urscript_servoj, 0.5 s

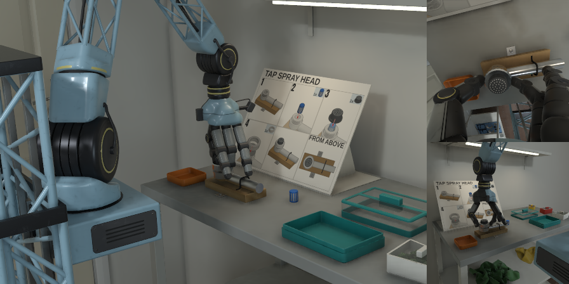R joints -46 23 -25 123 15 38 111, 538 219 73, 0 0 -100, -18 -98 0, 52, tips 0 -39 176, 30 99 175, 0 36 178, -30 105 172. Torso joints 468. Camera -428 -1311 628, 51 82 -27, 84 -54 -5
servoj([-0.7986, 0.4023, -0.4313, 2.1401, 0.2691, 0.6563, 1.9317])
rq_move(168)
set_thumb([0.000, -0.039, 0.176])
set_index([0.030, 0.099, 0.175])
set_middle([0.000, 0.036, 0.178])
set_ring([-0.030, 0.105, 0.172])
set_torso([0.468])

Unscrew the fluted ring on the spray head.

servoj([-0.5946, 0.3754, -0.2001, 2.1410, 0.1303, 0.6370, 1.1109])
rq_move(192)
set_thumb([0.000, -0.017, 0.170])
set_index([0.030, 0.098, 0.175])
set_middle([0.000, 0.004, 0.167])
set_ring([-0.030, 0.108, 0.170])
